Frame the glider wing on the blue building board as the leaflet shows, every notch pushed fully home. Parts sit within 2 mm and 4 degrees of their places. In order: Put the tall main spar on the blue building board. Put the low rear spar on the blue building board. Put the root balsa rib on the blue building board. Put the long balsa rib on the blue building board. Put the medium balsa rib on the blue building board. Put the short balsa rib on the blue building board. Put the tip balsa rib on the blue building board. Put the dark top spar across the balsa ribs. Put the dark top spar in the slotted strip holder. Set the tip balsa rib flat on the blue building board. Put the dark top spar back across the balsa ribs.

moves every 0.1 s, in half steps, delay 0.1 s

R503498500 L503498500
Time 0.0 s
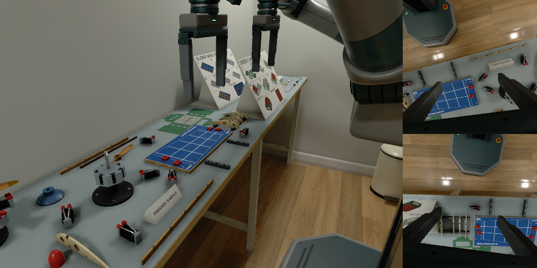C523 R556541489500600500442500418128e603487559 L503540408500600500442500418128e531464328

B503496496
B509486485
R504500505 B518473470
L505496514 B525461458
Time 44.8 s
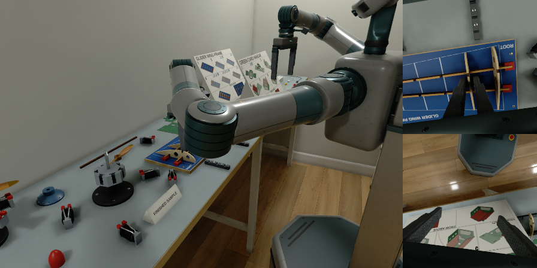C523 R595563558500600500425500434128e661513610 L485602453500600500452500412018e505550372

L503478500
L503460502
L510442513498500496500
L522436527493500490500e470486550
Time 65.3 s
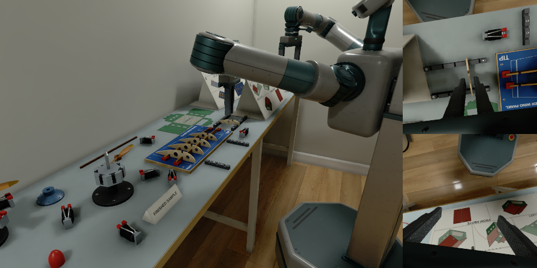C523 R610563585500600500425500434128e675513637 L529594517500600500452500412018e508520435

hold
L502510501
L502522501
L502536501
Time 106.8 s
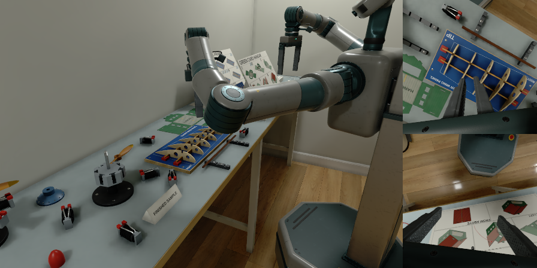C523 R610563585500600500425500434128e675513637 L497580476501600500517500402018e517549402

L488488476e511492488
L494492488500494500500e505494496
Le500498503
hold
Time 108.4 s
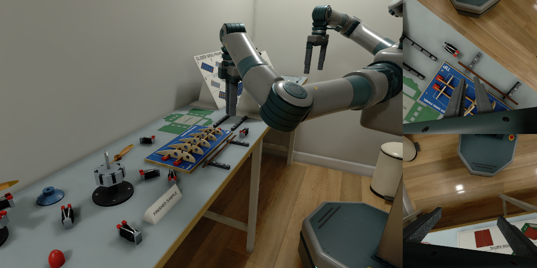C523 R649563586500600500425500434128e714513637 L532578472500600500528500404018e558548400

B472467500
B480477500
B490488500
hold
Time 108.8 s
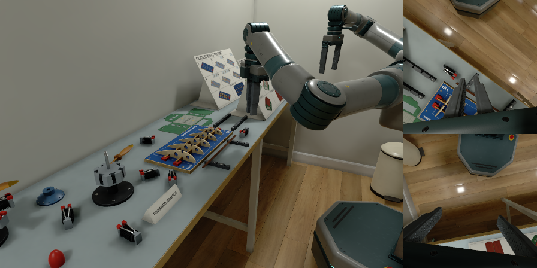C523 R663563586500600500425500434128e727513637 L546578472500600500528500404018e571548400

hold
hold
hold
hold
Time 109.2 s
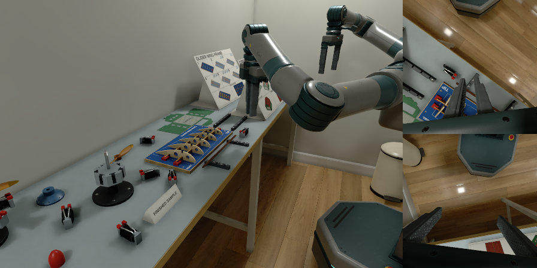C523 R661563586501600500425500434128e727513637 L544579472500600500528500404018e571548400

hold
hold
hold
hold
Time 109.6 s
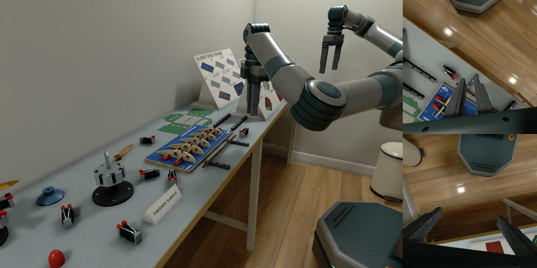C523 R662563586500600500425500434128e727513637 L545578472500600500528500404018e571548400

hold
L494508491506494502495
L486520482514484505500
L478532473526468512500
L473536470537456517500
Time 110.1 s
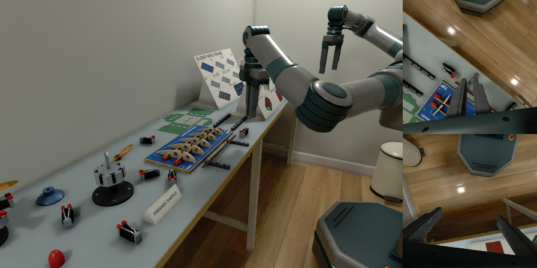C523 R661563586500600500425500434128e727513637 L543582470497600507536507407013e576547393

L467536468545448523500
L464536468547444527500
L460536467545444533500e619484404
L457538468543442537500e613492419
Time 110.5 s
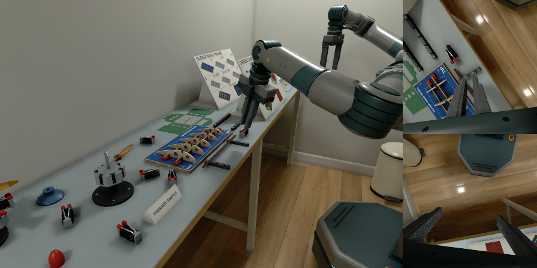C523 R662563586500600500425500434128e727513637 L536589464477593527559536428013e595543375

L455538467537442540500e599500434
L457536468535446541500e580508453
L464532478526458535500
L470528487519472524500
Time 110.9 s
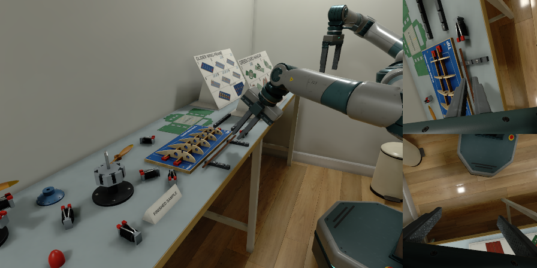C523 R662563586500600500425500434128e727513638 L528596459447579532567562458013e610544365

L481518496
L491508498504494505500
hold
hold
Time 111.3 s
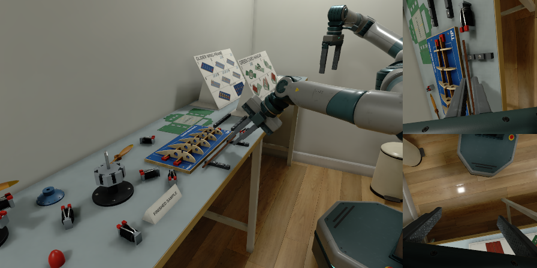C523 R661563586500600500425500434128e727513638 L526598458441574532565567465013e611545365

hold
hold
L500500500500500503500
L496504502502500504500
L495508504502500507500
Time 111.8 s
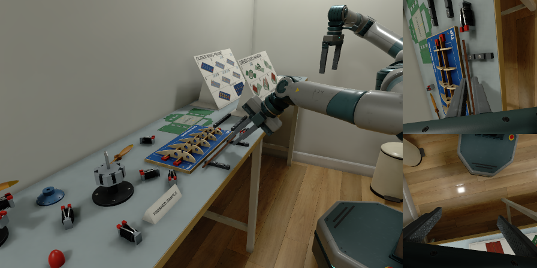C523 R662563586500600500425500434128e727513637 L525599458440574532565568465013e611545365

L492508504504500508500
L494508505504500508500
L494506505504500508500
L494506505504500508500
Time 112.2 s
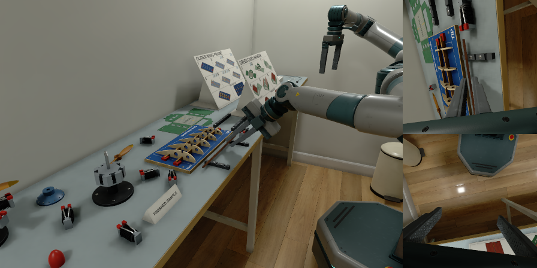C523 R662563586500600500425500434128e727513637 L524601459437570534562571467013e611546365

L494506505504500508500
L494506505
L494506505502500504500
L494506505
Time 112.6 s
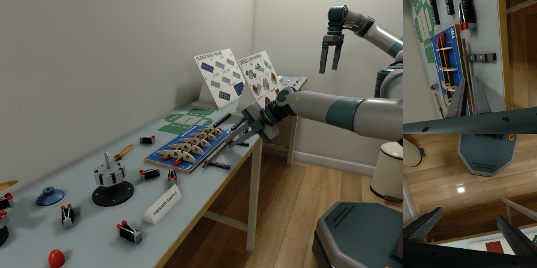C523 R662563586500600500425500434128e727513637 L522602460435567535559574468013e611547365

L494508505
L492508504
L494506505
hold
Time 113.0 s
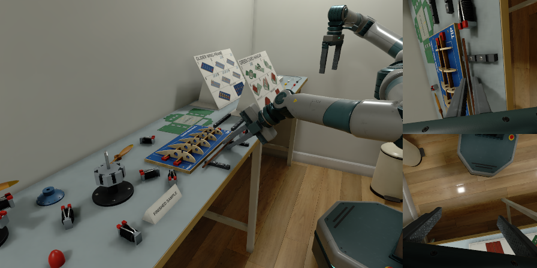C523 R662563586500600500425500434128e727513637 L520604461434567535559574468013e609548366

L500500503
hold
hold
L501498498500500500487
hold
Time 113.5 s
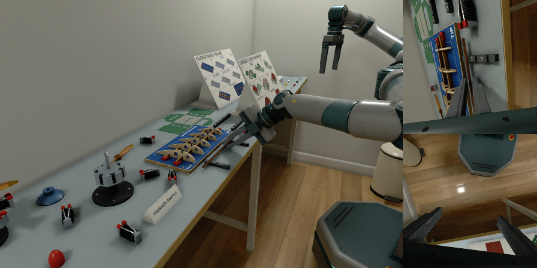C523 R662563586500600500425500434128e727513637 L520604461434567535559574468012e609548366

hold
L502498501
L502496501
L502486501
L502474501498500499500
L500456500494500491500
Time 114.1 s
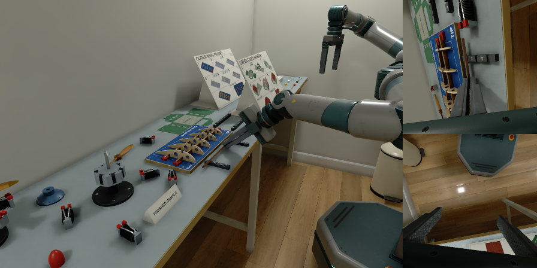C523 R662563586500600500425500434128e727513637 L520604461434567535559574468004e609548366

L497446500489500484500
L492442504485500474500
L490448507480498467500
L483454512477498463500
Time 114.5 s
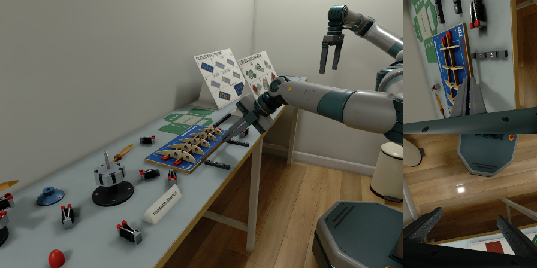C523 R662563586500600500425500434128e727513637 L519595461442576530566565464004e602545370

L478462516477498463500
L470472520477500463500
L465480524477500463500
L462490524475500464500
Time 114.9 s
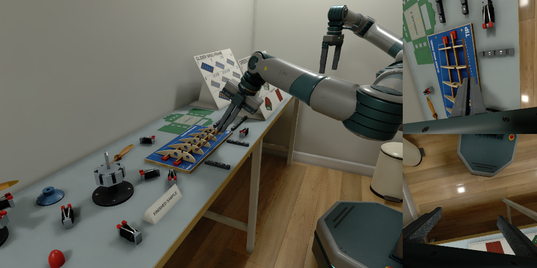C523 R662563586500600500425500434128e727513637 L515589464458588521578547458004e589545379

L461496526475498464500
L459502525475498464500
L462508524476498465500
L463520523478498469500
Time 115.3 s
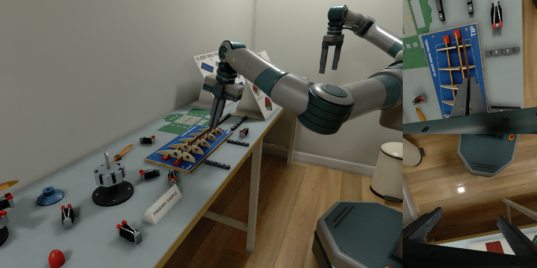C523 R662563586500600500425500434128e727513637 L508589468480598508586522453004e572549399

L470530517482498474500
L480536510486498485500
L492532504
hold
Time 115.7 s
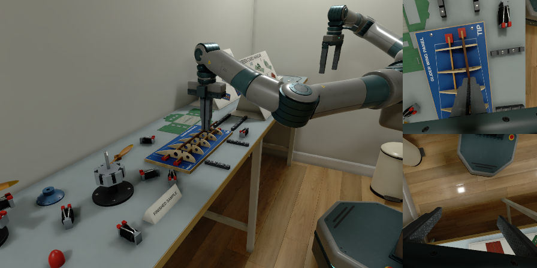C523 R661563586500600500425500434128e727513637 L503593471498600498588501452004e562552416

L502506497
hold
hold
hold
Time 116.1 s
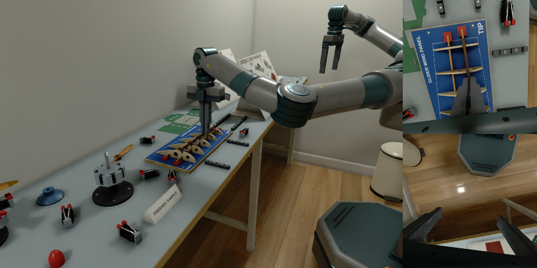C523 R662563586500600500425500434128e727513637 L502596471498600496588500453004e562552416

L502498501
L502498501501500498500
L502500501
L502502501
L502504501500502500500
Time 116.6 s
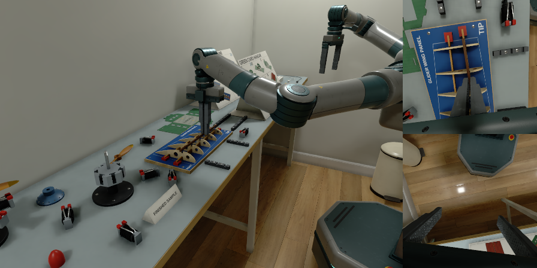C523 R662563586500600500425500434128e727513637 L502596471499600497588500453004e562552416

L503504500
L503506500
L503506500
L503506500
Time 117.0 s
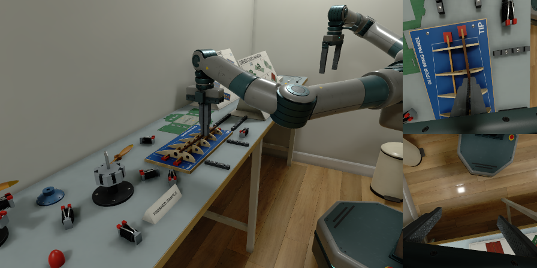C523 R662563586500600500425500434128e727513637 L502598471498600497588500452004e562553416

L503506500
L503506500
L503506500
L502506501
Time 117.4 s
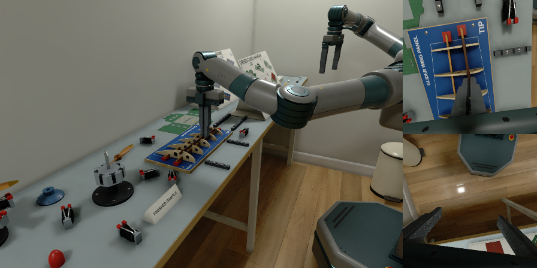C523 R662563586500600500425500434128e727513637 L502599471498600496588500452004e562553416

hold
L503504500
L503502500
hold
L503500500
hold
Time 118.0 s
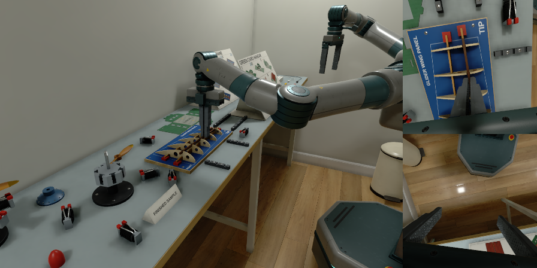C523 R662563586500600500425500434128e727513637 L502599471498600496588500452004e562553416

hold
L503498500
hold
hold
L502498501500500500514
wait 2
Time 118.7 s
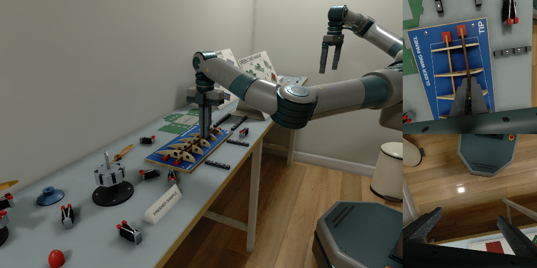C523 R662563586500600500425500434128e727513637 L502599471498600496588500452018e562553416

L503496500
hold
hold
L503482500500500500540e498492503
L503464500500500500540e497488508
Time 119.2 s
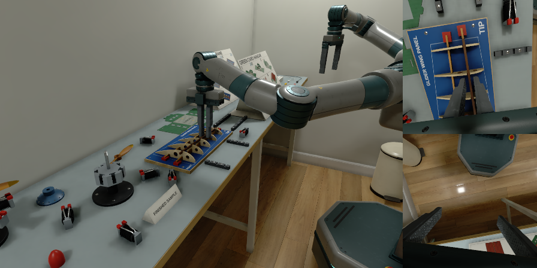C523 R662563586500600500425500434128e727513637 L502599472498600496588500452029e562553416

L503436500500500500535e492482517
L506416499503500500500e492480521
L507410498e493474520
L510414497e496470515
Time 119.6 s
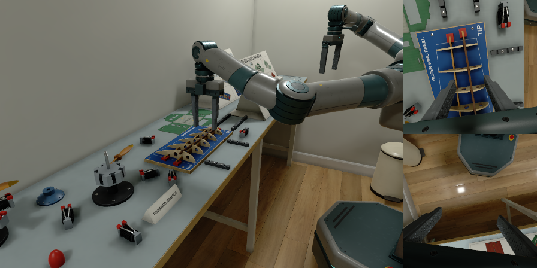C523 R662563586500600500425500434128e727513637 L502589471499600497588500452064e561550417

L511420496501500498500e499460512
L514424495e501444506
L518424493501500498500e507438498
L522426491503500500500e509436492
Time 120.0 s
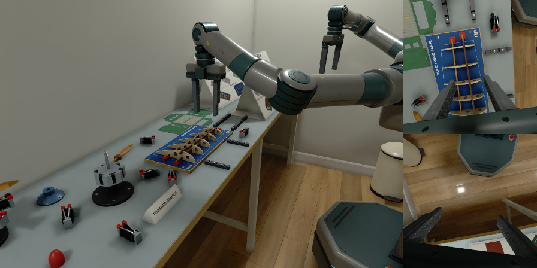C523 R662563586500600500425500434128e727513637 L504575471499600498588500452064e561544419

L524430488e515438486
L522436487503500500500e514444488
L521446488e514452491
L516464492
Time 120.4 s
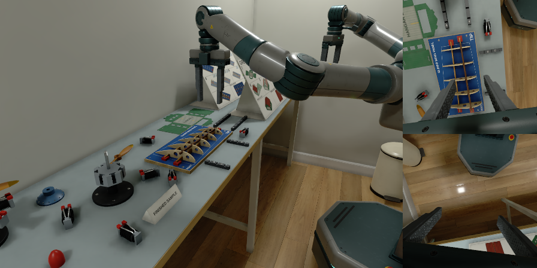C523 R662563586500600500425500434128e727513637 L508563469500600500588500452064e564531416

L509482494
hold
L503496500
hold
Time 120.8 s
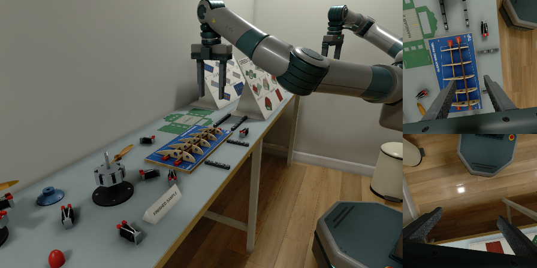C523 R662563586500600500425500434128e727513637 L508561468500600500588500452064e565530415

hold
hold
hold
L503498502
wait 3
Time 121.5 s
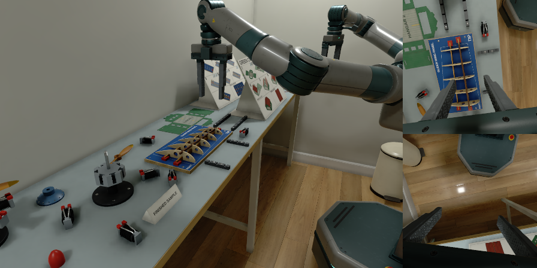C523 R662563586500600500425500434128e727513637 L509561468500600500588500452064e565530415

L503496500
hold
hold
hold
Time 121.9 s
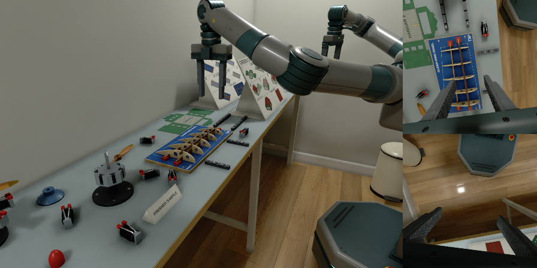C523 R662563586500600500425500434128e727513637 L508561468500600500588500452064e565530415

hold
hold
hold
hold
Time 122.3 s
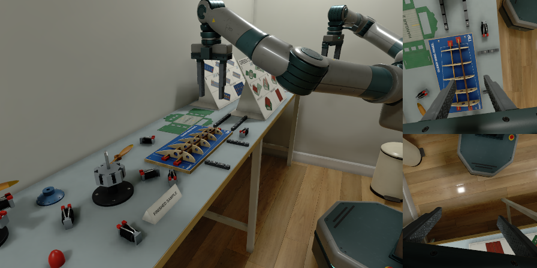C523 R662563586500600500425500434128e727513637 L508561468500600500588500452064e565530415

done
